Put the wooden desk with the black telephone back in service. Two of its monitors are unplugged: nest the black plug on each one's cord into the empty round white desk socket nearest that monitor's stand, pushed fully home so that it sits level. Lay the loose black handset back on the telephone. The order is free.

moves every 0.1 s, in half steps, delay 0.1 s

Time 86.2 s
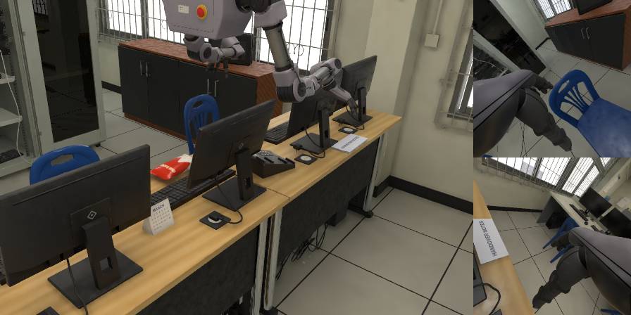C526 R625660711506600506599495489096t515488623i526605624m505606625r484606622l460602603e556614638 L485655842502600504561502421096t515512623i526395624m505394625r484394622l460398603e463604747

hold
R508494497502504496500t500503501i500497501m500496500r500496500l501497501 L507492507502500496500
R519486490505512492500t500507501i499493501m500493500r501493500l501495503 L518480518509500489500
R534478481509520489500t500510501i499490501m500490500r501490500l501493503 L531464531514500481500
R542470476511526485500t500511500i499490500m500490500r501490500l501494503 L539452538518502478500
R549464472514528481500t500501500i500499500m500499500r500495500 L544440542521502474500
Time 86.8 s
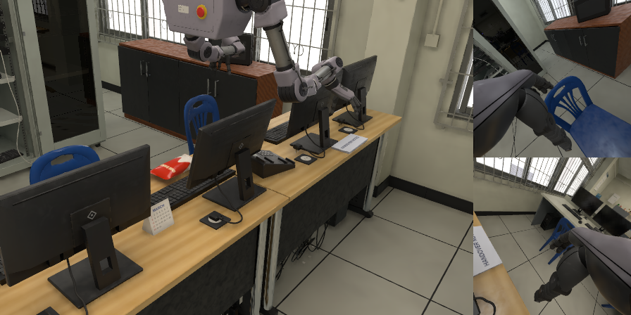C526 R631655707515598510596488476081t515499624i525594626m505596625r485595622l462595607e558613636 L492648848513598513560502420096t515512623i526395624m505394625r484394622l460398603e464603748

R547462472514528479500t500517501i499492501m500495500r500495500l501495502 L544436540523500472500
R547460470516528479500t500503500i500499500m500498500r500499500l500501499 L544432540523500470500
R545460472516526479500t500502499i500498499m500495500r500497500l500499500 L543432538521502472500
R545456472516526477500t500496499i500500499l500498501 L543426536521502470500
R543456474516526477500t501520499i499492501m500494500 L541424534521502470500
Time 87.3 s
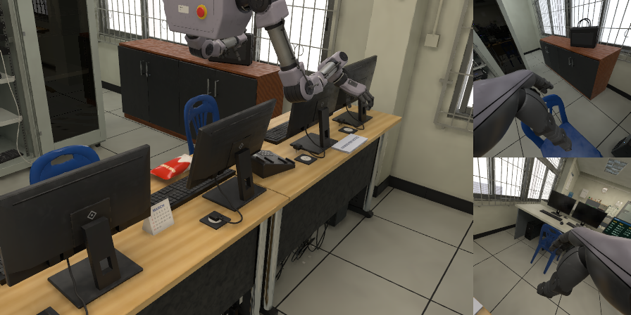C526 R644644700536592518584477451072t515504624i525591625m505591625r485591622l462592608e563611632 L504630859538587531560502420096t515512623i526395624m505394625r484394622l460398603e465600751

R541454472518524476500t500499500i500499500m500499500 L537422530521502470500
R541452472518524476500t500495500 L538420528521504472500
R539450472520522476500 L536418525521504472500
R537450473520522476500 L532420523519504472500
R533450471518520476500t500499500 L525430516516502475500
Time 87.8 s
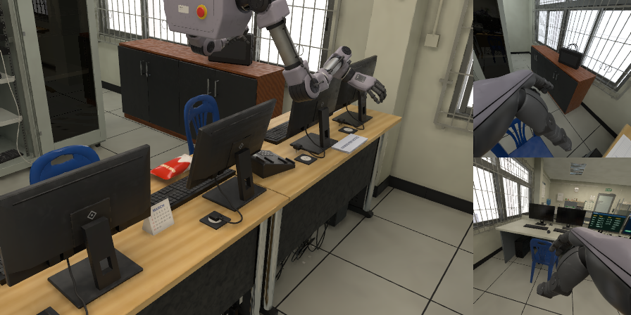C526 R655632694556579523568472432070t515504625i524590625m505590625r485590622l463590609e566609630 L514611866557570543559502419096t515512623i526395624m505394625r484394622l460398603e466598753

R531448473521520474500 L519444512514502481500
R531446471521518474500 L512466505507502487500
R527446472520518476500 L504488502
R522454478518514478500
R518464484514510483500
